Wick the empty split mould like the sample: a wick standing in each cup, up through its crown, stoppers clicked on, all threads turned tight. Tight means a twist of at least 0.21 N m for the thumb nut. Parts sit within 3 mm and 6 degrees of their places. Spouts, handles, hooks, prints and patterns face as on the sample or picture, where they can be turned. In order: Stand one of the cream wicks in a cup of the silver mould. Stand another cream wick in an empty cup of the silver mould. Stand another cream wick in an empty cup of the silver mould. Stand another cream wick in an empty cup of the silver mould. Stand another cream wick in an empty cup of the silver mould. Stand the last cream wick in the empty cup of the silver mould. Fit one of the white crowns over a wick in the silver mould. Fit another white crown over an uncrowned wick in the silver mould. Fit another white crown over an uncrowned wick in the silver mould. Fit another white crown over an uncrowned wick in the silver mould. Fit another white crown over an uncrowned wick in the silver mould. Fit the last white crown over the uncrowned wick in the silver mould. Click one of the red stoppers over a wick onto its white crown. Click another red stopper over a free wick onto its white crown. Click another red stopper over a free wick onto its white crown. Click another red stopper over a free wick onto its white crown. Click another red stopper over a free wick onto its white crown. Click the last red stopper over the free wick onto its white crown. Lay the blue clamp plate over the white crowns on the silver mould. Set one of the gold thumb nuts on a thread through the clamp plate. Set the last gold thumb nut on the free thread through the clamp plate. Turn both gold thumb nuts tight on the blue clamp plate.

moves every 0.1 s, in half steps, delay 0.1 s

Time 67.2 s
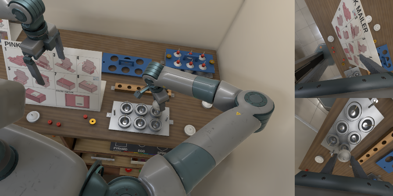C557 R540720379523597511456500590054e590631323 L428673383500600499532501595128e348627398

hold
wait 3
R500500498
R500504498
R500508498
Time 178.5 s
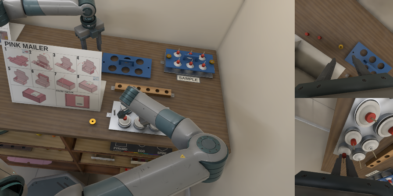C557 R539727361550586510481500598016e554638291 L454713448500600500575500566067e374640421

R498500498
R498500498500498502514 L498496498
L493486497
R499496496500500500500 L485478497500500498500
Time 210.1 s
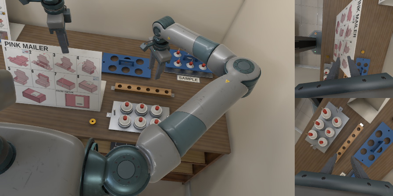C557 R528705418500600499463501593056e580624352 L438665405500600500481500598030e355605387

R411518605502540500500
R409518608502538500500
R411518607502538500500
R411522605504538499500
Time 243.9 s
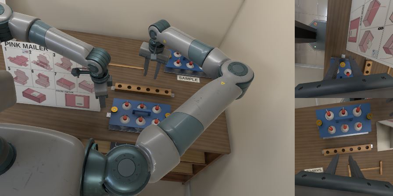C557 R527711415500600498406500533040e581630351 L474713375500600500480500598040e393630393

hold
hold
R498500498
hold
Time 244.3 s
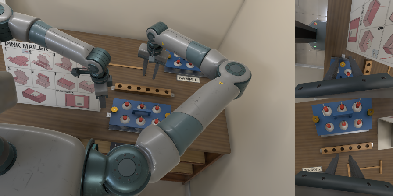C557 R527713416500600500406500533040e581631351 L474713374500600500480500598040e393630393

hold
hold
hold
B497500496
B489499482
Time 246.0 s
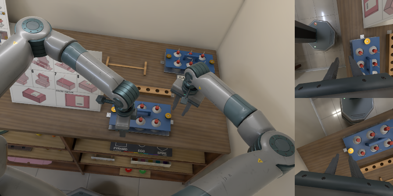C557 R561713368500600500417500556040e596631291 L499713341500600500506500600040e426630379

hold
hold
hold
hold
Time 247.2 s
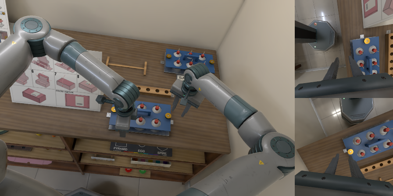C557 R559713367500600500417500556040e596631291 L499711341500600500506500600040e425629379

R445566509 L460484596
R461574508 L455496613
R480566504 L453514622
R492554500 L454532617
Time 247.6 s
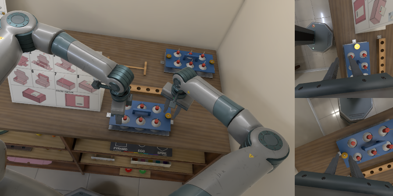C557 R551725369500600500417500556040e593637297 L493709359500600500506500600040e413628383

R498532498 L461558600e445538513
R497516496 L468576576e467548507
L479582547e484546503
Re495500507 L489576525e494546499
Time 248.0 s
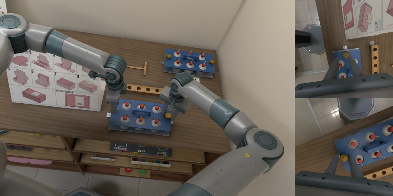C557 R551729369500600500417500556040e593639297 L488718371500600499506501600040e406633384

R498498498 L494560509
L496544501
L498530498
hold
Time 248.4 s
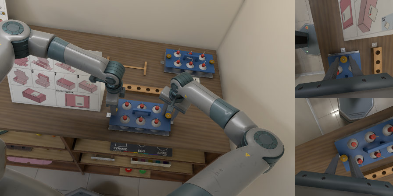C557 R551729369500600500417500556040e593639297 L487728373500600500506500600040e406640384

hold
hold
hold
R498498498500500500460 L497498496500500498460
R498496498500508498500 L495498497500508498500
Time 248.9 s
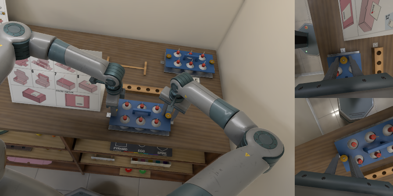C557 R551729369500600500417500556040e593639297 L487729374500600500506500600040e406640384

R498498498500546498500 L496498499500546500500
R498498498500592500500 L496498499500592500500
R498498498500628500500 L496498499500628500500e502494500
R498498498500640500500 L496498499500640500500
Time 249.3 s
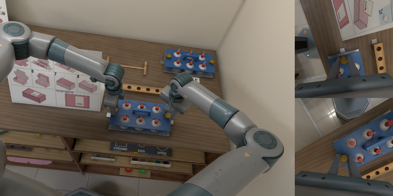C557 R551729369500600500436500577029e593640297 L487729373500600500534500594028e405640384

R498498498500620500500 L496498499500620500500
R498498498500592500500 L496498499500592500500
R498498498500568500500 L496498499500568500500
R498498498500556500500 L496498499500556500500
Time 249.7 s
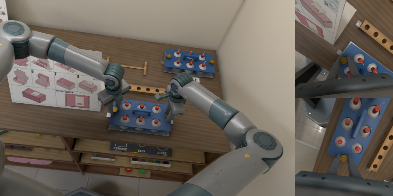C557 R551729369500600500494500600029e593641297 L487729373500600500583500556028e405639384

R498498498500552500500 L496498499500552500500
R498498498500556500500 L496498499500556500500e506494501
R498498498500582500500e496500509 L496498499500582500500
R498498498500612500500 L496498499500612500500
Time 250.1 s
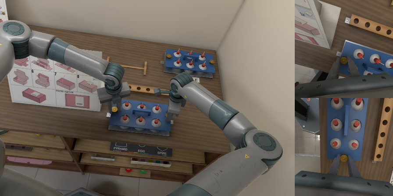C557 R551729369500600500524500597029e593642297 L487729373500600500596500529028e406638384

R498498498500636500500 L496498499500636500500
R498498498500648500500 L496498499500648500500
R498498498500652500500 L496498499500652500500e504498499
R498498498500654500500 L496498499500650500500
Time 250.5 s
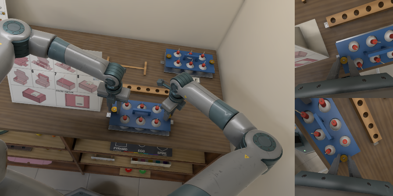C557 R551729369500600500582500557029e593642297 L487729373500600499591500459028e406638384

R498498498500654500500 L496498499500630500500
R498498498500654500500e497506505 L496498499500604500500
R498498498500654500500 L496498499500568500500e504496499
R498498498500654500500
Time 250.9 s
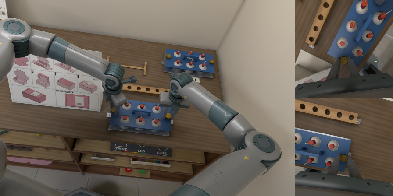C557 R551729369500600500598500478029e593643297 L487729373500600499545500411028e406637384

R498498498500654500500
R498498498500654500500
R498498500500654500500
R500498498500654500500
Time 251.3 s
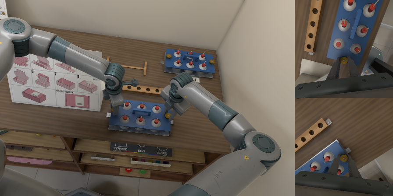C557 R551729369500600500549500413029e593644297 L487729373500600500535500406028e407636384

R500498498500654500500
R500498498500646500500e500508500
R500498498500608500500
R500498498500564500511 L496498499500500500512
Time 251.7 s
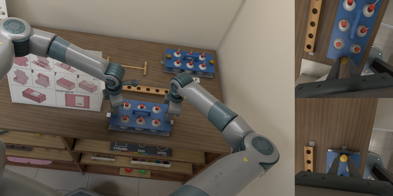C557 R551729369500600500479500402029e593646296 L487729373500600500535500406028e407636384

hold
hold
R496496499
R496496499502492500500 L500496498500492500500
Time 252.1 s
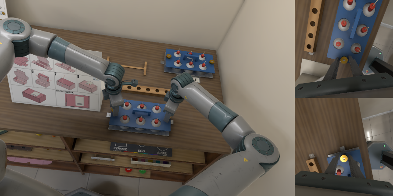C557 R551729369500600500453500412040e593646296 L487729373500600499534500406040e406637384

R496496499502452500500 L498498498500452500500
R498498498500408500500 L498498498500408500500e502502500
R498498498500372500500 L498498498502372500500
R498498498500356500500 L498498498502356500500
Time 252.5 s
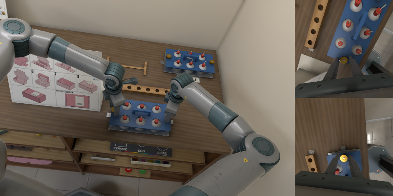C557 R551729369500600500479500402040e593645296 L487729373500600499560500420040e406637384

R498498498500350500500 L498498498500350500500
R498498498502348500500e497492507 L498498498500346500500e502510500
R498498498502346500500 L498498498500346500500
R498496498502346500500 L498498498500346500500
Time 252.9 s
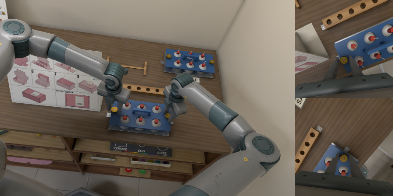C557 R551729369499600500557500418040e593644296 L487729374500600499599500488040e406638384

R498496498500346500500 L498498498500346500500e500506500
R498496498500346500500 L498498498500346500500
R498498498500346500500e494492511 L498498498500346500500
R498498498500346500500 L498498498500346500500
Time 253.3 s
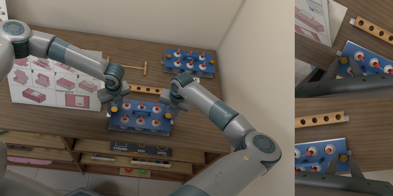C557 R551729369499600500599501487040e593643297 L487729373500600500575500566040e406639384

R498498498502346500500 L498500498500346500500
R498498498502346500500 L498498498500346500500e502508500
R498496498500346500500e495496507 L498498498500346500500
R498496498500346500500 L498498498500346500500
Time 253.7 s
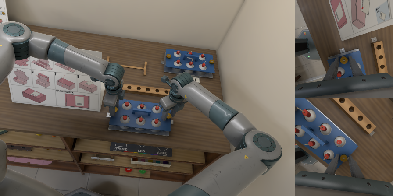C557 R551729369500600500576500565040e593642297 L487729373500600500502500600040e405640384

R498496498500346500500 L498498498500346500500
R498500498500346500500e495494507 L496500499500346500500
R498498498500346500500 L496498499500346500500
R498498500500346500500 L496498499500346500500
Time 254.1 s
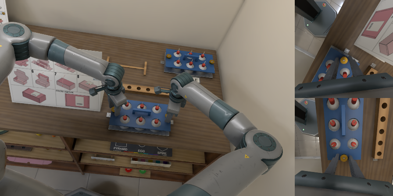C557 R551729369500600500503500600040e593641297 L487729373500600500427500568040e405642384

R498498498500346500500 L498498498500346500500
R498498498502346500500 L498498498500346500500e502516500
R498496498502346500500e496492509 L498498498500346500500
R498498498500350500500 L498498498500350500500
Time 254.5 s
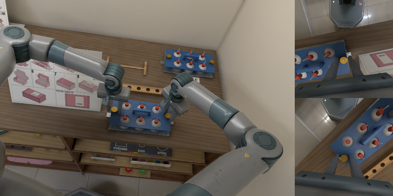C557 R551729369500600500435500576040e593640297 L487729373500600500400500502040e405644384

R498496500500370498500 L500496498500370500500
R498498498500394498500 L498500498500394500500
R498498498500432500500 L498500498500432500500
R498496498500464500500
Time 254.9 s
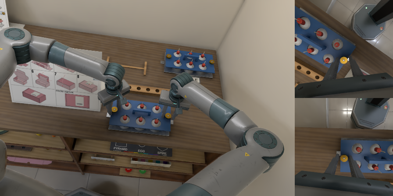C557 R551729369500600500400500507040e593639298 L487729373499600500429499430040e405646384

L498498498
hold
hold
hold
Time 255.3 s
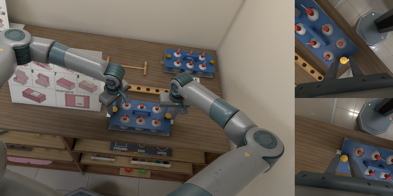C557 R552729369500600500400500497040e593639298 L487729373499600500436499423040e404646384

R496498499500500500460 L498498498502500500460
R498498498500508500500 L498498498502508498500
R498498498500546500500 L498498498500546498500
R498498498500592500500 L498498498500590498500
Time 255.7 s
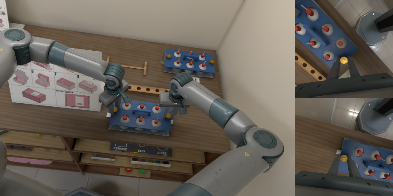C557 R551729369500600500400500503029e593639298 L487729374500600500432500427028e404646384

R498498498500626500500e497504505 L498498498500626500500e506486501
R498498498500644500500 L498498498500644500500
R498498498500650500500 L498498498500652500500
R498498498500654498500 L498498498500654500500
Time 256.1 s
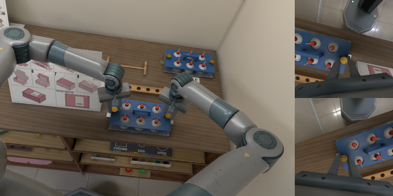C557 R551729369500600500426500568029e593640297 L487729374500600500401500490028e405644384

R498498498500654500500 L497498496500654500500e506488501
R498498498500654500500e495506507 L497498496500654500500
R498498498500654500500 L495498497500654500500
R498498498500654500500 L495498497500654500500
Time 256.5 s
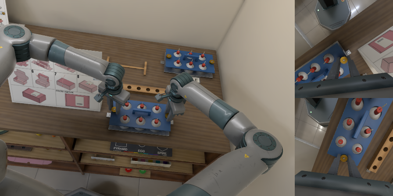C557 R551729369500600500501500600029e593641297 L487729374500600500426500567028e405642384

R498498498500654500500 L495498497500654500500
R498498498500654500500 L496498499500654500500e504492499
R498498498500654500500 L496498499500654500500
R498498498500654500500 L496498499500654500500
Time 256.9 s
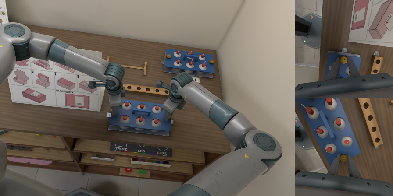C557 R551729369500600500575500566029e593642297 L488729373500600500500500600028e406641384

R498498498500654500500e495508507 L496498499500654500500e506488501
R498498498500654500500 L496498499500654500500
R498498498500654500500 L496498499500654500500
R498498498500654500500 L496498499500654500500
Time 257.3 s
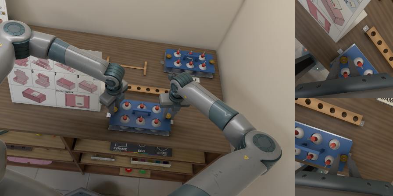C557 R551729369500600500600500499029e593642297 L487729373500600500567500574028e406639384

R498498498500654500500e498508502 L496498499500654500500e502494498
R498498498500654500500 L496498499500654500500
R498498498500654500500 L496498501500654502500
R498498498500654502500 L496498501500654502500
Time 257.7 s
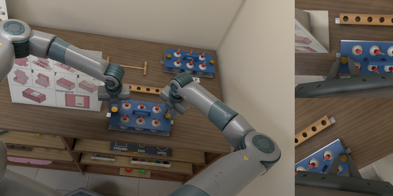C557 R551729369500600500558500419029e593644296 L487729373500600500599500490028e406638384

R498498498500654502500e498508500 L496498501500654502500e506496501
R498498498500652500500 L496498501500650500500
R498498498500632500500 L496498501500632500500
R498498498500606500500 L498498500500606500500e504494499
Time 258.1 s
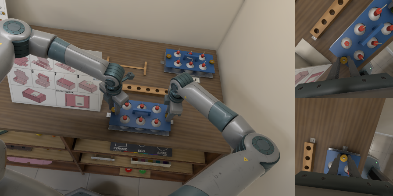C557 R551729369500600500481500402029e593645296 L487729373500600500561500421028e406638384

R498498498500568500500 L498498500500568502500
R498498498500536500511 L498498498500536502512
hold
hold
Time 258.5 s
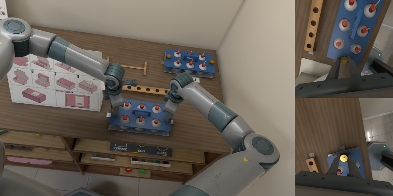C557 R551730369500600500454500411040e593645296 L487729374499600500535500406040e407637384

L498498498
R498498498500494500500 L498498498502492500500
R498498498500454500500 L498498498502454498500
R498498498500408500500 L498498498500408498500e496506501
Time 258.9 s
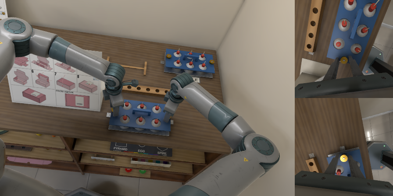C557 R551730369500600500458500409040e593645296 L487729373499600500540501409040e407637384

R498498498502372500500 L498498498500372498500
R498496498502356500500e497494507 L498498498500356500500
R498496498502350500500 L498496498500350500500
R498496498500348500500 L498498498500348500500
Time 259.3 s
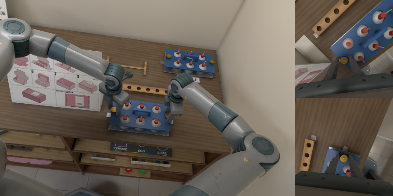C557 R551729369499600500529500404040e593645296 L487729374500600500591500458040e406637384

R498498498500346500500 L498498498500346500500e502508500
R498498498500346500500e496494509 L498500498500346500500
R498498498502346500500 L498498498500346500500
R498498498502346500500 L498498498500346500500
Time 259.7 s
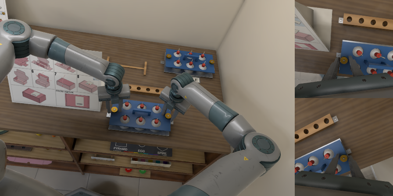C557 R551730369499600500585500448040e593644296 L487729374500600500596500529040e406638384

R498498498502346500500e496490509 L498498498500346500500
R498496498500346500500 L496498499500346500500
R498496498500346500500 L496498499500346500500e502508500
R498498498500346498500 L498498498500346500500
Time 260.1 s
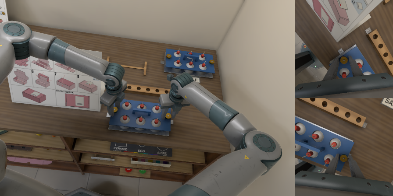C557 R551730369500600500592501538040e593642297 L487729373500600500533500595040e405640384

R498498498500346500500 L498498498500346500500
R498496498500346500500e497494505 L500498498500346500500
R498496498500346500500 L498498498500346500500
R498496498500346500500 L498498498500346500500
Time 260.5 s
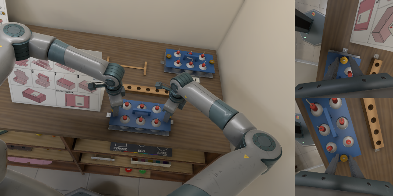C557 R551730369500600499543501590040e593642297 L487729373500600500461500592040e405641384

R498498498500346500500 L496500499500346500500e498516498
R498500498500346500500 L498498500500346500500
R498498500500346500500 L498498500500346500500e502510500
R498498498502346500500e496492509 L498498498500346500500
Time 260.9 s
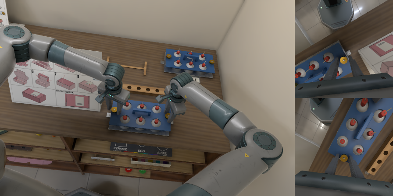C557 R551730369500600500452500588040e593641297 L487729374500600500403500523040e405644384

R498498498500346500500 L497498496500346500500
R498496498500350500500 L498496498500350500500
R498498498500370500500 L498498498500368500500
R498496498500394500500 L498500498500394500500
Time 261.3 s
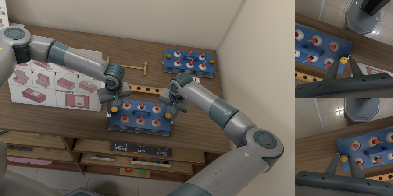C557 R551730369500600500404500526040e593639298 L487729373500600500416500445040e404646384

R498498498500432500500 L498500498502432500500
R498498498
L498498498
hold
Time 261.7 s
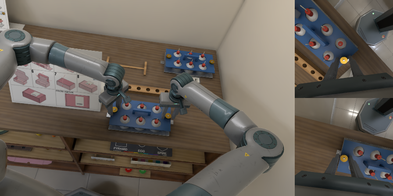C557 R551730369500600500400500498040e593639298 L487729373500600500436500424040e404647384

hold
hold
R498496498502500500461 L498498498500500498460
R498496498502508500500 L498498498500508498500
R498496498502546498500 L498498498498546500500e500496500
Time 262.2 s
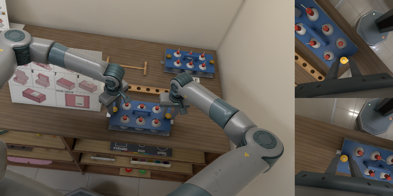C557 R551730369500600500400500497029e593639297 L487729374500600500436500423028e404647384

R498496498500592498500 L498498498500590500500
R498496498500626500500 L498498498500626500500e506484501
R498496498500644500500e495504507 L498498498500644500500
R498496498500650500500 L498498498500652500500
